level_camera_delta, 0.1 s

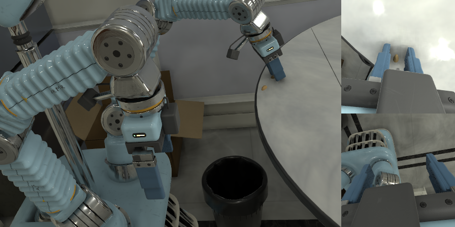R -87 391 414, 0 100 0, -12 0 -99, 94. L 210 517 867, 34 94 5, 15 0 -99, 28. Camera 1283, -10 57 82, 98 17 0

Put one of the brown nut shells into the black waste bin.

R500500500 L500502501500500500480
